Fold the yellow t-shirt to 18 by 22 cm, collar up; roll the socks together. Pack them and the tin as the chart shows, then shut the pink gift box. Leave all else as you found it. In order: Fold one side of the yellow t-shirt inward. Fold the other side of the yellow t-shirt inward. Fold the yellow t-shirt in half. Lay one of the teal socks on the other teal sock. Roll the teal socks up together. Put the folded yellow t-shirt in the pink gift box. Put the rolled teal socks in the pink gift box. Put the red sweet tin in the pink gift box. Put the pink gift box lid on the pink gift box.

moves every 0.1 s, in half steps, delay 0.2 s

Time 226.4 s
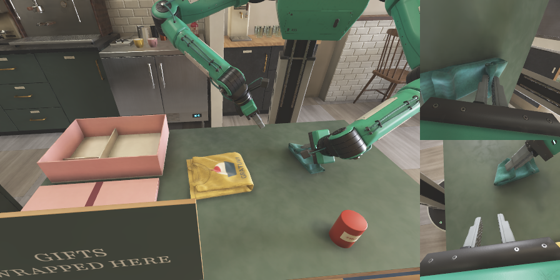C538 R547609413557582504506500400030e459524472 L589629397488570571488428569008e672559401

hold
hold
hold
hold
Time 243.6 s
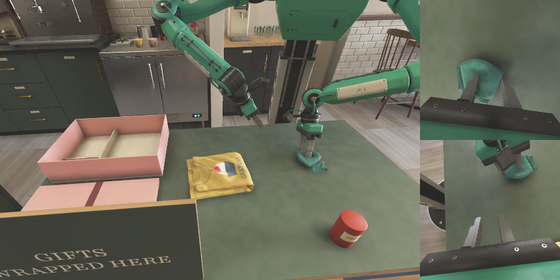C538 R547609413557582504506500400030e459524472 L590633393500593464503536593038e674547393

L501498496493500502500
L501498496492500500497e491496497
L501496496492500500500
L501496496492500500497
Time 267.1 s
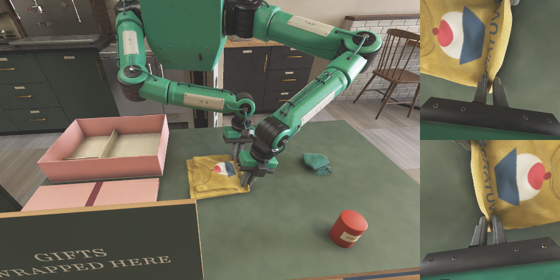C538 R522635391492599485402490486011e436564412 L527634358474597497596526513011e609542409

R499500501500500500497
hold
hold
hold
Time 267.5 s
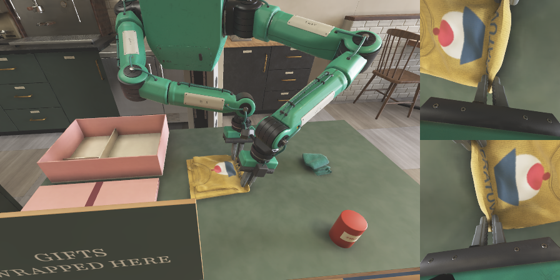C538 R522634391492599485402489486009e436564412 L527634358474597497596526513010e609542409

R496496502499500499497 L499496501500500497500
R496490502 L499490501500498494500
R494482500500502497500 L496484502500498492497
R494478500 L494480503501500490500
R494474503 L493476502503500489500
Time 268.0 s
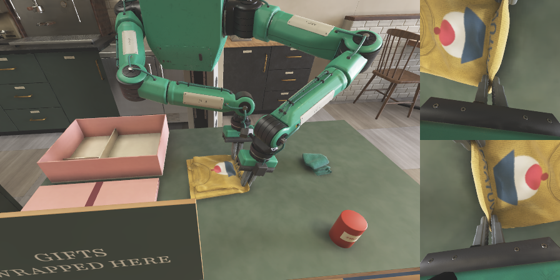C538 R521633391492599485401490486007e435563412 L526633358477597497596524514008e609542409

R494472503500500497500 L494472500501500487500
R493470502 L493470502501500487500
R490468502500500497500 L492468500501500487500
R489466500 L489466500501500487500
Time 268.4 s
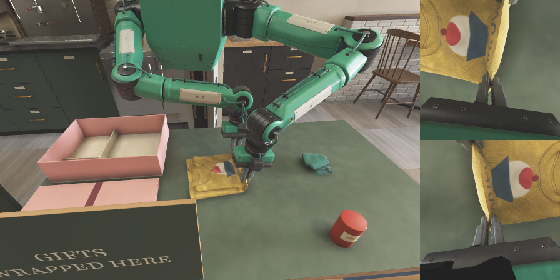C538 R520628391494599485401492487007e432562411 L525628358485599498598515514007e607540406

R487464499501500499500 L486466500501500490500
R487462502 L486464500501500493500
R483460500500500497500e480478489 L484462499
R480460501 L482458499500500497500
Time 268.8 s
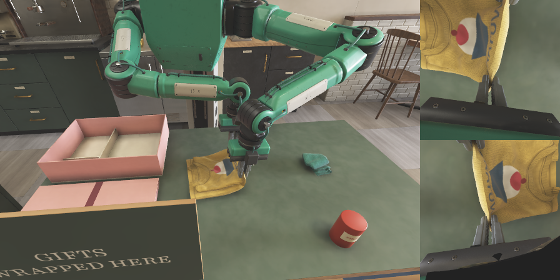C538 R518619390496599485401494486007e428558409 L523620358494600499599506514007e603537402

R479460499 L479458499
R477460498500500497500 L477458498
R476460499 L479460499500500497500e483484484
R473460499501500499500 L476460499e480478481
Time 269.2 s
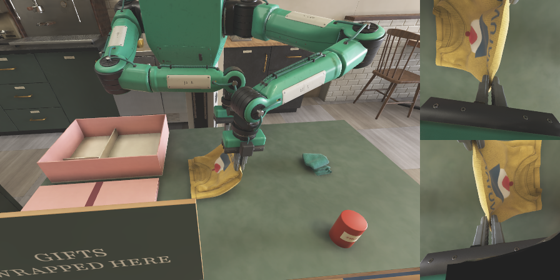C538 R513610389498599485401496486007e422554407 L518611357495600499599505514007e601535400

R472460498 L472460498500500497500e481486482
R470464499500500497500 L472464498e477490481
R469466498 L469466498501500499500
R466466498 L466464498500500497500
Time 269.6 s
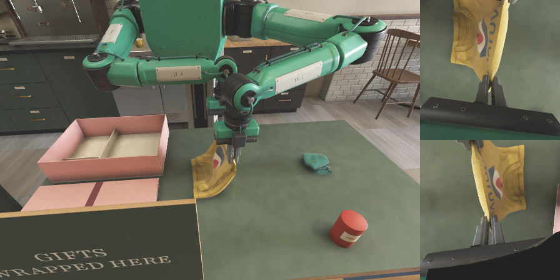C538 R508603389499599486401497486007e417551405 L514603357497600499599503514007e598532397

R463466498501500499500 L465466500500500497500
R463468498 L466468498
R463470498500500497500 L465470497500500497500
R466470498 L465470497
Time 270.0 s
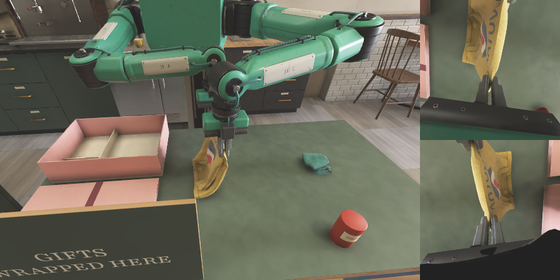C538 R500595388501599486401499486007e407548405 L505595356499600499599501514007e591528391

R466470498 L465470500
R469470501501500499500 L470468499
R470470499501498499500 L473468499501498499500
R473470499500496500500e476476499 L473470499501496499500
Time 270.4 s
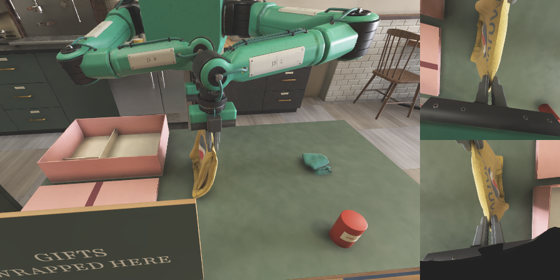C538 R492588387502599486401500486007e400545405 L498589355500600499599500514007e585526388

R473470499500496500500e475478501 L475470501499496499500
R475472501500496500500 L477470501499496499500
R476474502500496500500 L480470501500496500500
R479476502 L482474502500496500500
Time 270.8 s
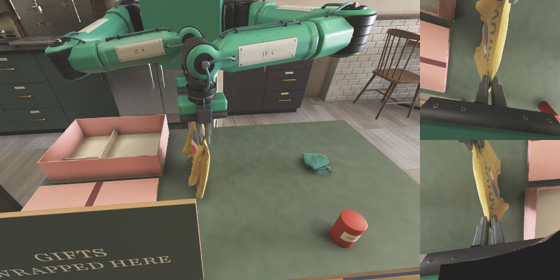C538 R487582387503599486401501483007e394541405 L493583354501600500599499517007e580523385

R482478499500498500500 L483476500500496500500
R483480500500498500500 L484478502
R484482502500496500500 L487480502500498500500
R487484502 L489482503
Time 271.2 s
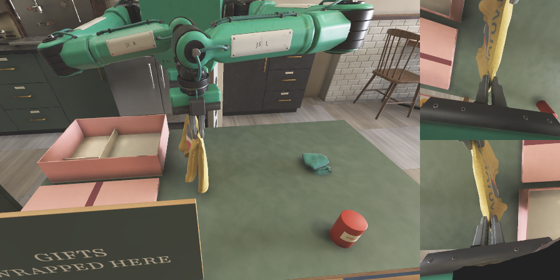C538 R483578386503599486402501481007e391539406 L490578354501600500598499520007e577521384

R489486500 L490484502500498500500
R493492502
hold
hold
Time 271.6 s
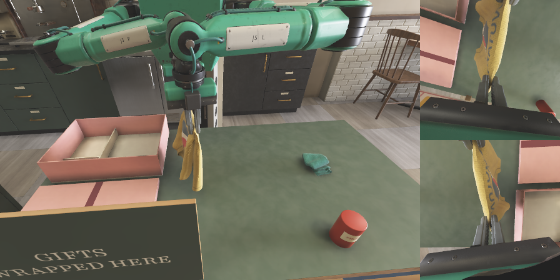C538 R481575386504599486402501480007e389538406 L488575354500600500598500521007e576520383

hold
hold
hold
R497498503
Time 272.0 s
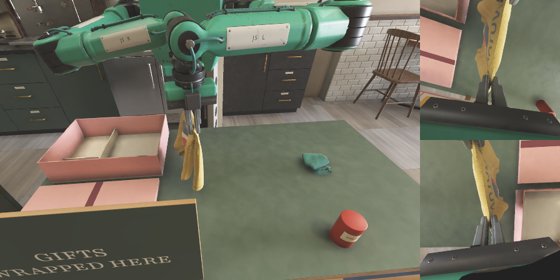C538 R481575386503599486402501480007e389538406 L488575354500600500598500521007e575520383

R496498504
hold
hold
hold
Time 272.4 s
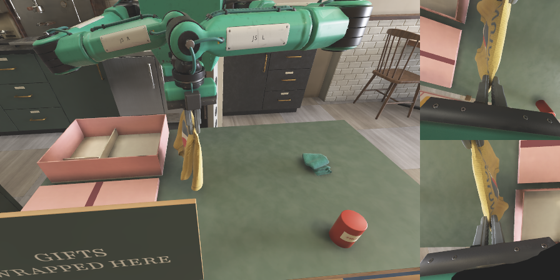C538 R480575386503599486402501480007e388538406 L488575354500600500598499521007e575520383

hold
hold
hold
hold
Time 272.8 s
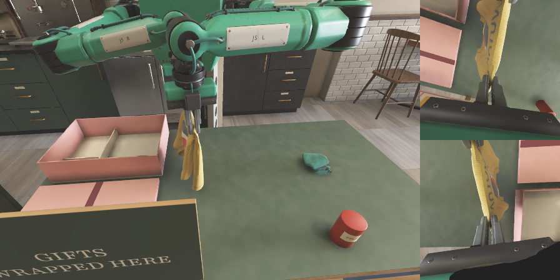C538 R480575386503599486402501480007e388538406 L488575354500600500598500521007e575520383

hold
hold
hold
hold
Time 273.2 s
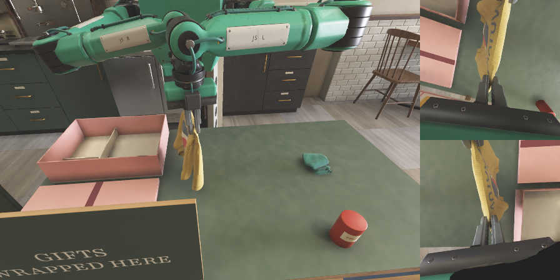C538 R480575386503599486402501480007e388538406 L488575354500600500598500521007e575520383

hold
hold
hold
R497490503500498500500 L497490503499498499500e496490499
R494482503500496500500 L496482504499496499500
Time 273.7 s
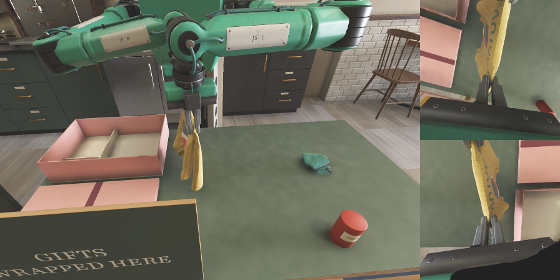C538 R480575386503599486402501480007e388538406 L488575354500600500598500521007e575520383

R493478504500496500500 L496474504499496501500
R493476504500496500500 L496472504499496501500
R492472503500494500500 L496470504500494500500
R489468503500492500500 L493468504501492499500
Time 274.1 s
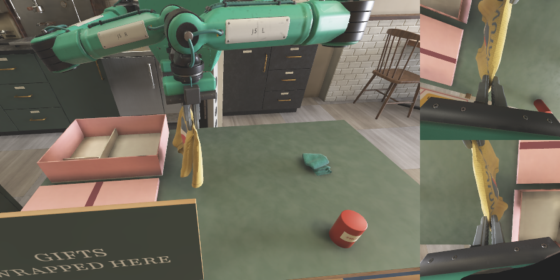C538 R479572387504599487403501477007e388536406 L487571354500600500597500523007e575518383

R487466505499492501500e489460500 L493464504500492500500
R486466503499494501500e482444502 L492464506500492500500
R485464505500492500500e480460503 L492462509500492500500
R485464505500492500500e485478505 L489462509500492500500e494490497
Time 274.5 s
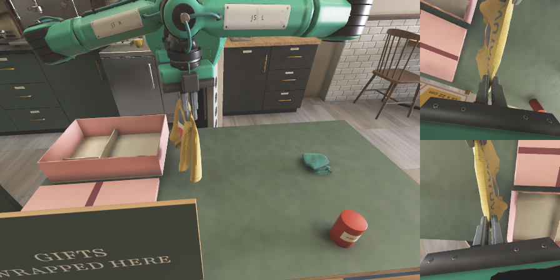C538 R477564387504599486404500472007e385527406 L486563355500600500596500530007e574514383

R482468505500492500500e485484505 L489466509499492499500e489482497
R477472503501490501500 L489472509499490499500e487476499
R476476505501490501500 L486476509500488500500
R477478503500490500500 L488482510500486500500
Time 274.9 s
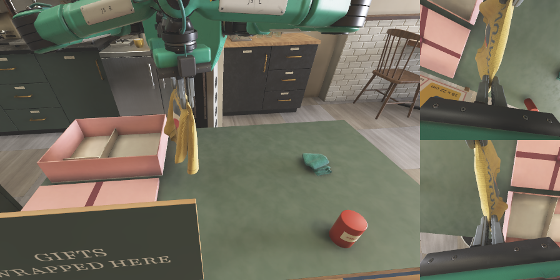C538 R473557387504599487406500465007e381523408 L484556357500600499593500536007e572510383

R475482504500486500500 L486486512500484500500
R470486505501480501500 L482486513500482500500
R465488505501478501500e464486515 L479488516500480500500
R460490504501480501500e460470520 L479488516500478500500
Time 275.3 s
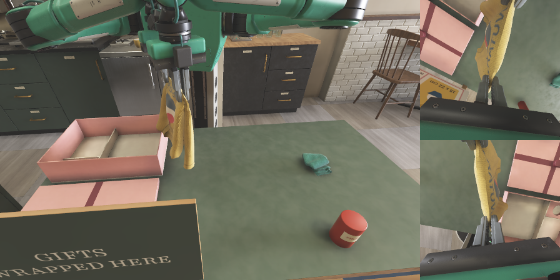C538 R468554388505599488411499455007e376522409 L481553359500600500588500547007e570508382

R459490505501480501500e455480521 L478488518500478500500
R456490505501478501500 L475490520500478500500
R452490504501476501500 L474492522500478500500
R451492503501476501500 L474492522500478500500
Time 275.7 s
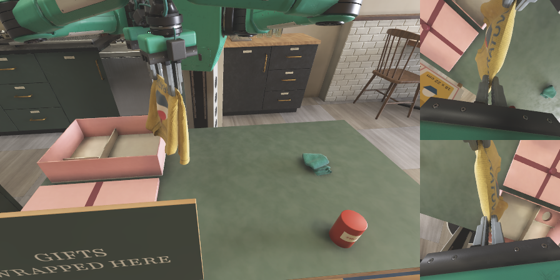C538 R460552388506599489418499442007e369517413 L477551362500600500580500560007e567506382

R451492503501478501500 L472492521500478500500
R451492503501478501500 L471492522500478500500
R451494503503478503500 L472494523500478500500
R452496504503478503500 L472494523500478500500
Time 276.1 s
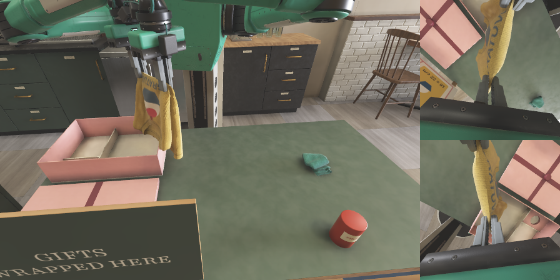C538 R449550388507599492430499429007e360519418 L471550366500600500569500572007e563504381

R455496501501476501500 L472496521500478500500
R456496500501476501500 L472498521500478500500
R459498500501478501500 L474498522500478500500e474488498
R462498500501478501500 L474498522500478500500
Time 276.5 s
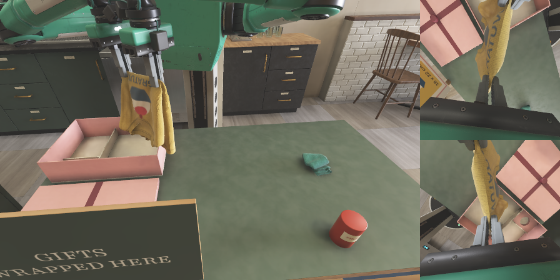C538 R437550388507600495446500416007e351521425 L464549371500600500554500584007e556502379

R463498501500478500500e472502523 L474498519501478501500
R463498501500480500500e472486526 L474498519500478503500
R465498500500480503500e472480526 L475498520499478501500
R466498498499480501500e478486523 L475498520500480500500
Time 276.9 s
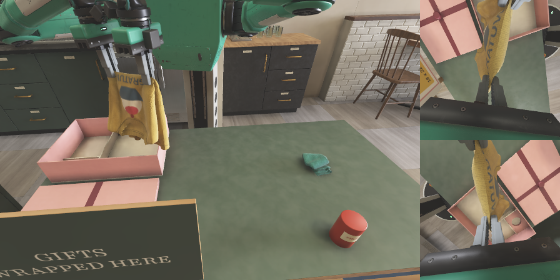C538 R428550388508600496460500408007e344520430 L458549375499600500539500592007e551500379

R469498498500480500500 L474498519501482501500
R469500498500480500500 L474500519501482501500
R470500497500482500500 L476500519499482501500
R472498498501482501500 L478500518499482501500
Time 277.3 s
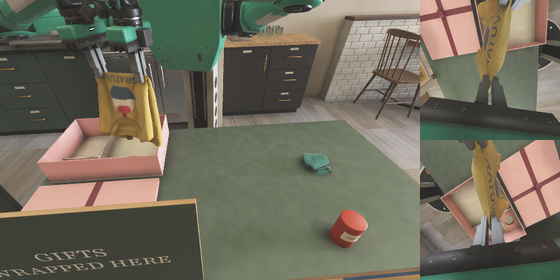C538 R421550387508600497475499403007e340519435 L452549379499600500525500597007e545499379

R474498498500482503500 L479500519501482501500
R477500498499484501500 L479500516501484501500
R479500499500486500497 L481500515499486501500
R479500499500486500500 L481498515499486501500
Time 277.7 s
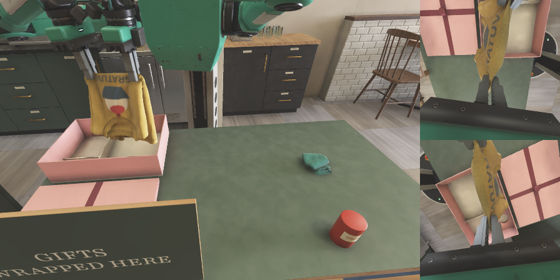C538 R414550386507600499488499401007e337520438 L446550382498600500511500599007e540498379

R480500498500486500506 L483498515501488501500
R483500498500488500500 L485500513501488501500
R487500499499490501500 L488500510500488500500
R487500499499490501500 L490500510500490500500e484492502
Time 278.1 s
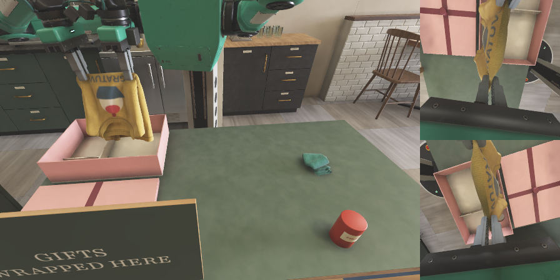C538 R410551386508600500498500400006e335521440 L442550385497600500501500600007e536497379

R490500499501492501500 L490500510499492501500
R493498499501494501500 L492500509499494501500
R497498500500496500500
L501498501
